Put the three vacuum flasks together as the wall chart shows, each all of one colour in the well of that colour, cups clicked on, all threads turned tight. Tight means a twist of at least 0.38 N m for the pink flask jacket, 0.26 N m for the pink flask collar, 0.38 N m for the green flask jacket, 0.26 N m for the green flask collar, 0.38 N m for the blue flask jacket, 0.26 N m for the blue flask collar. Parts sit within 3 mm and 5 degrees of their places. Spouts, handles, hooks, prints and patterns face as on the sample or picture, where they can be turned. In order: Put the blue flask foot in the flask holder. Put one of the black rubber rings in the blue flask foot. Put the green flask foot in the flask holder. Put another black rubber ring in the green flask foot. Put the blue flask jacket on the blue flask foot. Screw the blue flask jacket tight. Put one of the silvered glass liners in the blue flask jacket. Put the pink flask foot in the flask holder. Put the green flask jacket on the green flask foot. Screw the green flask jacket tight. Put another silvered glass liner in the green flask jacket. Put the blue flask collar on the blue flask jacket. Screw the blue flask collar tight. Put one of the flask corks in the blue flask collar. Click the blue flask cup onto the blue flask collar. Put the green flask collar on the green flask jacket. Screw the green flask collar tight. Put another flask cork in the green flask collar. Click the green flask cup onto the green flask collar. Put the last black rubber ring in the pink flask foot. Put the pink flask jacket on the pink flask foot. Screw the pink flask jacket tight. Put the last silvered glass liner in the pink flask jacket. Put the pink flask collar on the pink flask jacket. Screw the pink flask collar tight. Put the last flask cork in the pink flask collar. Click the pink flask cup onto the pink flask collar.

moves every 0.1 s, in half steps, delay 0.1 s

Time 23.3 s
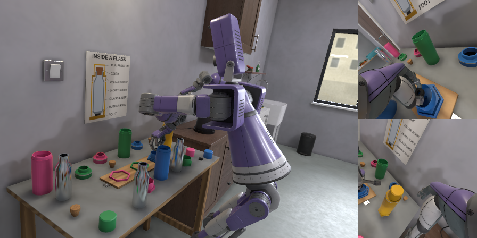C514 R517566617500600500403500524096t515489623i524605624m506606625r490540566e611533634 L483620556499600500588500548018t515470624i524438625m506437624r490457556e472549507

hold
L496502498
L494504495
L494508495
L498512498
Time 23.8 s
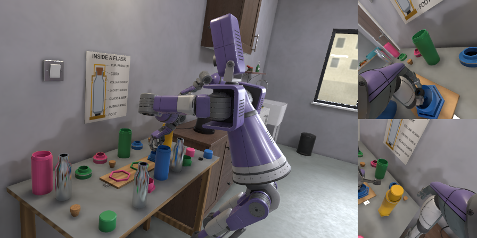C514 R517566617500600500403500524096t515489623i524605624m506606625r490540566e611533634 L482621555499600500588500548018t515470624i524438625m506437624r490457556e472549506

L500516500
L500518500
L500518500
L500516500
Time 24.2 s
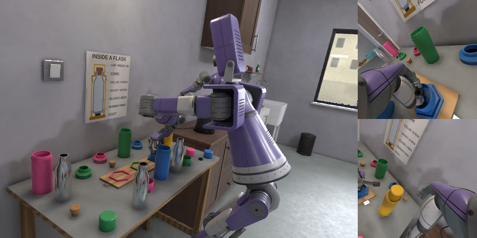C514 R517566617500600500403500524096t515489623i524605624m506606625r490540566e611533634 L482625555499600500588500548018t515470624i524438625m506437624r490457556e473551506

L500510500t499489497
Lt499492498i499504499m500503499
L500506498t500497499i500501500m500501500
Lt501500500i500499500m500499500
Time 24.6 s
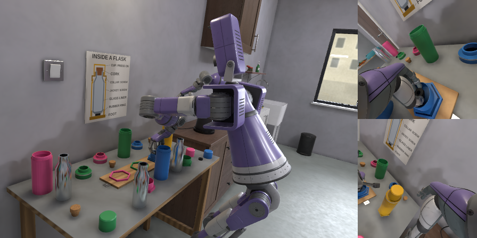C514 R517566617500600500403500524096t515489623i524605624m506606625r490540566e611533634 L482625555499600500588501548018t514472624i524438625m506438624r490457556e473552506

L498506498t501501500i500498500m500498501
Lt500501500i500497500m500497501
Lt500501500i500497500m500496501
Lm500495501
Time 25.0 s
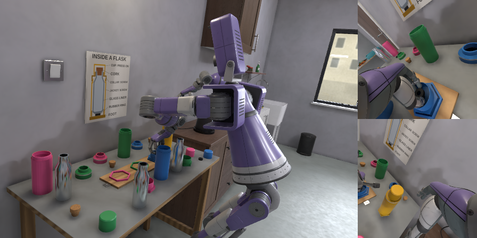C514 R518566617500600500403500524096t515489623i524605624m506606625r490540566e611533634 L482625555499600500588501548023t515475624i524436625m506438623r490457556e473552506

Lt500500499m500494501
L498504498i500498500m500494502
L498496498t499499499i501498500m500494502
L498486498m500494503
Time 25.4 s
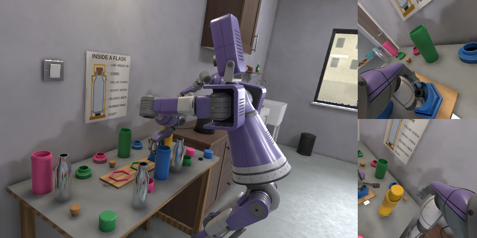C514 R517566617500600500403500524096t515489623i524605624m506606625r490540566e611533634 L482625555499600500588501548024t515474624i524434625m506435623r490457556e473552506

L498472500m500495502e494478497
L500464500e494472499
L500476500t501500501i499499501m500501500r500501504
L500492500r500501505
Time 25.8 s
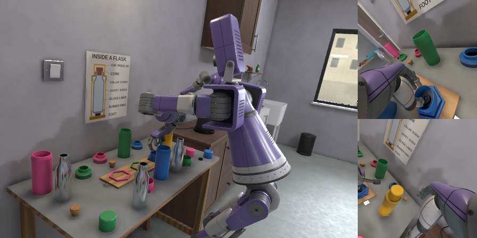C514 R517566617500600500403500524096t515489623i524605624m506606625r490540566e611533634 L482619555499600500588500548027t514474624i524433625m506431625r490458557e472548506

Li499499500r500501505
Lr500501505
Lr500501505
Lr500501504
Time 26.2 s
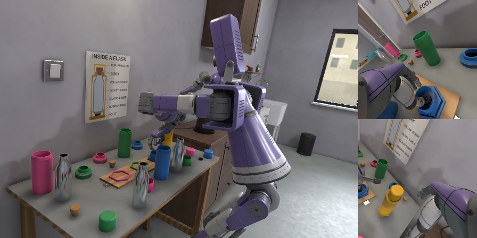C514 R517566617500600500403500524096t515489623i524605624m506606625r490540566e611533634 L482619555499600500588500548027t515474624i523432625m506432625r490459564e472548506

hold
L502500500500504500500t500504500i500496500m500496500
L512500501500516500500t500510500i500490500m500490500
L522500502500530498500t500515500i500486500m500485500
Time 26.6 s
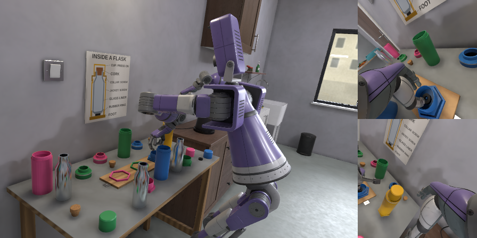C514 R517566617500600500403500524096t515489623i524605624m506606625r490540566e611533634 L483619555499600500590500544034t515478624i523428625m506428625r490460566e472547506

L534502501500534498500t500517500i500483500m500483500
L544504503500534500500t500517500i500484500m500484500
L554504504500534500500
L564504505500536500500e511498525
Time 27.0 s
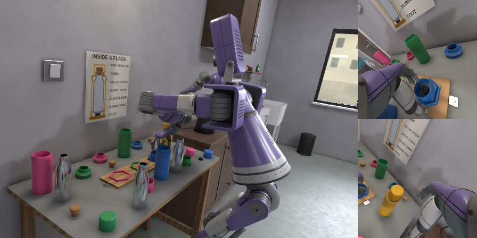C514 R517566617500600500403500524096t515489623i524605624m506606625r490540566e611533634 L492620556500600500598500519074t515497625i523408625m506409625r490460566e472547507

L566504505500536500500e515498530
L566504507500534500500e517502532
L568506505498534498500e519506532
L568504505498534498500e519506532
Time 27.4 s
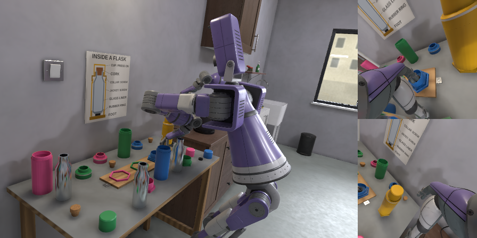C514 R517566617500600500403500524096t515489623i524605624m506606625r490540566e611533634 L507621557500600500600500492077t515500624i523407625m506407625r490460566e476548514

L564504505500534500500e521504532
L562504504500534500500e521502532
L556504504500534498500e519498528
L546504503500536498500
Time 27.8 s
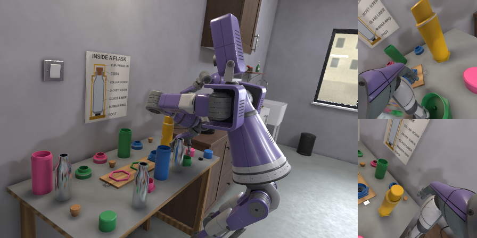C514 R517566617500600500403500524096t515489623i524605624m506606625r490540566e611533634 L520622558500600500595500468077t515500624i523407625m506407625r490460566e480548521

L534502503500536500500
L522500502500530500500
L512500501500518500500
hold
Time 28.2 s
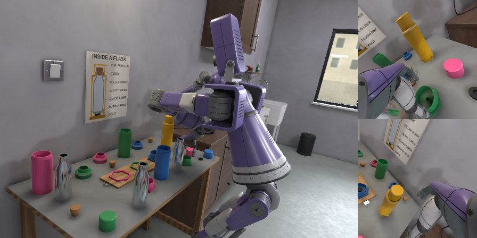C514 R517566617500600500403500524096t515489623i524605624m506606625r490540566e611533634 L526622558500600500586500448077t515500624i523407625m506407625r490460566e481546523

hold
hold
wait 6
L500514500t500499500e499520494
L500528500t500497500i500503500m500503500e497542486
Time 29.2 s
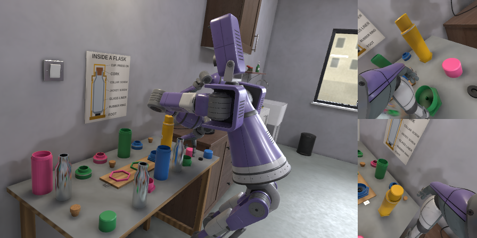C514 R517566617500600500403500524096t515489623i524605624m506606625r490540566e611533634 L526622558500600500585500448077t515500624i523407625m506407625r490460566e481548522

L500538498500498498500i500502500m500502500
L500538498t500491501i500505501m500505500r500500498
L500530500502500500500t500496500i500504500r500500501
L500520500t500496500i500504500m500505500r500500501e503524492
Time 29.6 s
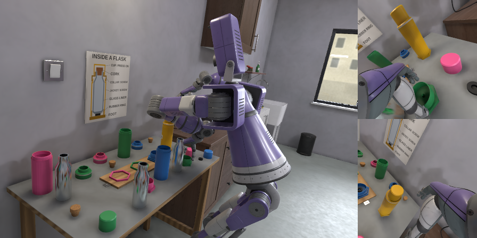C514 R517566617500600500403500524096t515489623i524605624m506606625r490540566e611533634 L526630558501600500586499449068t515494625i523411626m506411625r490460565e482555520

L500512500m500505500
L500504500t500497500i500504500m500505500
Lt500497500i500504500m500505500
Lt500501500i500504500m501500500
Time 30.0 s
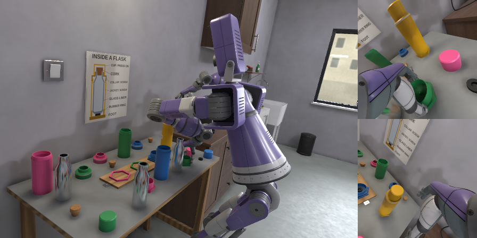C514 R517566617500600500403500524096t515489623i524605624m506606625r490540566e611533634 L525632558501600500586500449062t515492625i523415626m506416625r490460566e482558519

Lt500497500i500501500m500501500
Lt500488499i500504500m500505499r500500498
Lt501480498i500507499m500509498r500500497
Lt501479498i499509499m500510498
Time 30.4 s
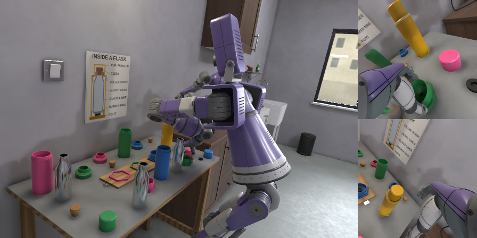C514 R517566617500600500403500524096t515489623i524605624m506606625r490540566e611533634 L526632558501600500586500449059t515490624i524416626m506416625r490460565e482558519

L500498500t501479498i499511499m500512498r500500497
L500492500500498500500i499511499m500513498r500500497
L500478500500486500500
L498462500500474500500m500512498r500500497
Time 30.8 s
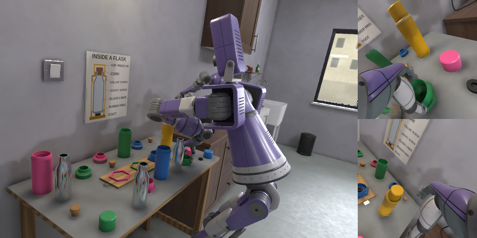C514 R517566617500600500403500524096t515489623i524605624m506606625r490540566e611533634 L525630558501600501588500452058t515490625i524417625m506417625r490460561e482557519

L490442499500468500500e498488502
L474422499500466500500t501478497r500499497e488474495
L450426499498466500500e476462481
L428440497498466500500e468436475
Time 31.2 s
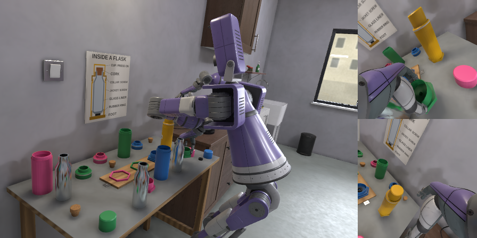C514 R517566617500600500403500524096t515489623i524605624m506606625r490540566e611533634 L520616558501600500597499475058t515490625i524417625m506417625r490459558e479553518

L412460497500468500500r500499498e465428464
L404480496500468500500e469454453
L401494488500468500500e472474445
L400500478500468502500e473464447
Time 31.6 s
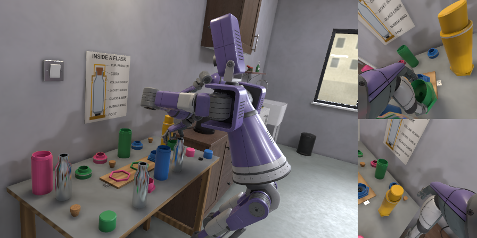C514 R517566617500600500403500524096t515489623i524605624m506606625r490540566e612533634 L500610557501600500600499500058t515490625i524417625m506417625r490458556e472542508

L405502464500468502500e476466443
L414500453500468500500e478482435
L424500438500468500500e480494426
L429502426500466500500e482496422
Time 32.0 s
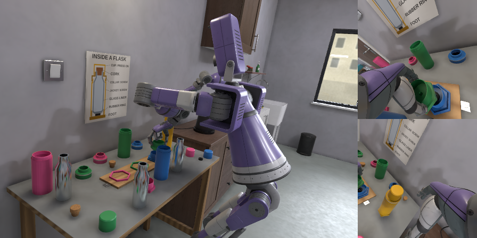C514 R517566617500600500403500524096t515489623i524605624m506606625r490540566e612533634 L481610547501600501597499524058t515490625i524417625m506417625r490458556e467537493

L436508421500468502500e488498424
L442516422498468502500e491504427
L453536431498468500500e496518441
L463554446500466500500e500532464
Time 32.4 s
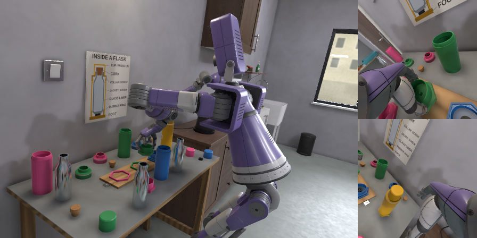C514 R517566617500600500403500524096t515489623i524605624m506606625r490540566e612533634 L468615530501600500588499547058t515490625i524417625m506417625r490458556e465538478

L477554469500466500500e501534490
L491546487498470500500e503532510
L498526496498482502500
L500508500500494502500
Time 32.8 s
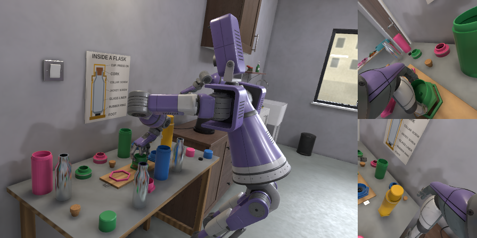C514 R517566617500600500403500524096t515489623i524605624m506606625r490540566e612533634 L465624526500600500577500564058t515490625i524417625m506417625r490458556e465545478

hold
R500500500
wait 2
L500504500498500498500
L500510498498498498500
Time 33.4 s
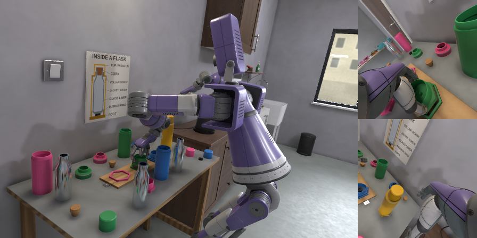C514 R517566617500600500403500524096t515489623i524605624m506606625r490540566e611533634 L465624526501600500577500564058t515490625i524417625m506417625r490458556e465545478

L502514498
L500514500
L500514500
L500512500
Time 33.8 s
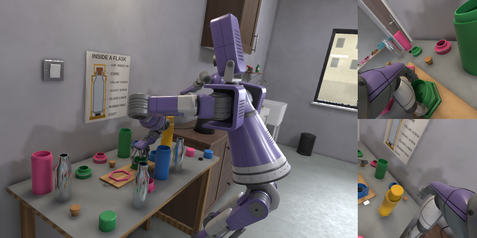C514 R517566617500600500403500524096t515489623i524605624m506606625r490540566e611533634 L465628526501600499576500565058t515490625i524417625m506417625r490458556e466547479

L500512500
L500508500
L500504500
hold
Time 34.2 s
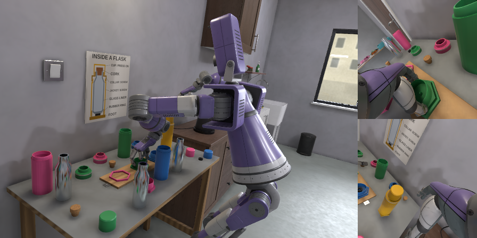C514 R517566617500600500403500524096t515489623i524605624m506606625r490540566e612533634 L465629526501600499576500565058t515490624i524417625m506417625r490458556e466548479

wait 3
Lt502480498i499509500m500510498r500499500
Lt501491500i499504500m500505500
Lt500501500i500499500m500500501r500501500
L500498500m500499500r500501500
L500484500500508500500t500501500i500498500m500498500
L498466498500516500500t500502500i500498500m500498499
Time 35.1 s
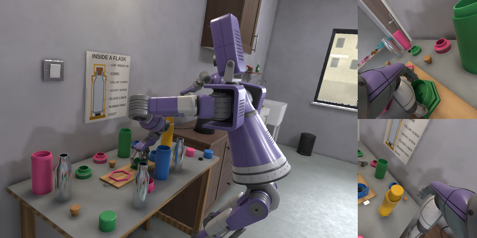C514 R517566617500600500403500524096t515489623i524605624m506606625r490540566e612533634 L465628526501600499577500563062t515493624i524416625m506416626r490458556e466547478

L480450484500520500500t500503500i500496500m500496500e496456465
L457450467500520500500t499500500i500503500m500503500r500502510
L437464451500520500500i500510500m500510500
L428486440500518500500t500496500i500502500m500502499
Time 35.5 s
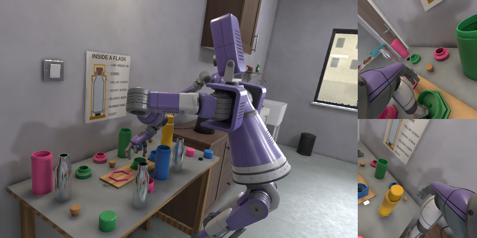C514 R517566617500600500403500524096t515489623i524605624m506606625r490540566e612533634 L457618520501600499586500551061t515494625i524418625m506418626r490460563e465539467

L418496435500518500500t501486499i499504500m500504499r500499500e515478413
L418502437500518500500t500496500i500503500m500504500r500500501e518482421
L420506439500520500500t500496500m500504500r500500501e521490430
L420508437502520502500t499496500i500505500m500504500
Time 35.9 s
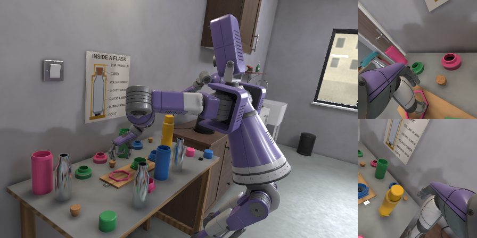C514 R517566617500600500403500524096t515489623i524605624m506606625r490540566e611533634 L439619506501600499592499538049t515487624i524422625m506423625r490460566e469535449

L418508437502518502500t500496500i500503500
L418510435500518500500t500496500e526516446
L420508437500520500500t500495500i500503500m500503500r500500499e523514456
L418510435500520502500t501487498i500507499m500507499r500500497e520506466
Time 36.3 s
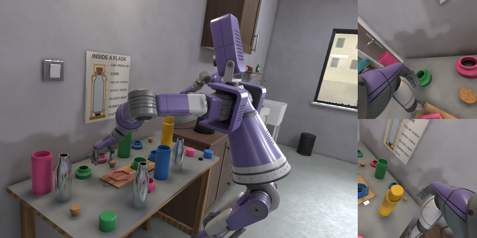C514 R517566617500600500403500524096t515489623i524605624m506606625r490540566e612533634 L421621492501600499597499524041t515482624i524426625m506425625r490460566e474537438

L420512437502518502500t500498500i500501500m500501500r500499500e510504483
L420516439502518500500t500503500i500497500m500498500r500500501
L426522442500518500500m500496501
L431526449500518502500i500498500
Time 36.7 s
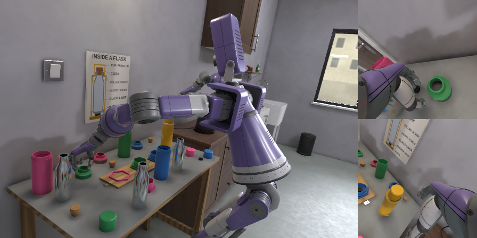C514 R517566617500600500403500524096t515489623i524605624m506606625r490540566e612533634 L404624479501600500599499510039t515480624i524426625m506426625r490460566e476539436

L450532461502520502500
L472532479502518500500
L487520491500510500500e497518506
hold
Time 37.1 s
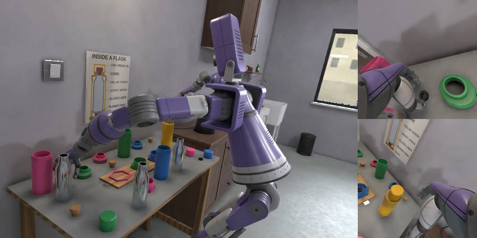C514 R517566617500600500403500524096t515489623i524605624m506606625r490540566e612533634 L396630473501600500600499498040t515481624i524425625m506425625r490460566e475542438

L500500500500500502500
hold
hold
hold
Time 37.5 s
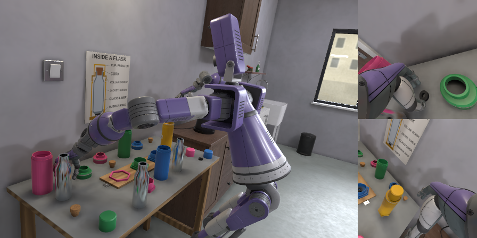C514 R517566617500600500403500524096t515489623i524605624m506606625r490540566e611533634 L396630473500600500600500498040t515481624i524425625m506425625r490460566e475543437

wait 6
L500502500
L500510500
L500520500t500497500i500502500m500503500
L500526502i500501500m500502500
L500526500t500493499i500503500m500504499r500500498
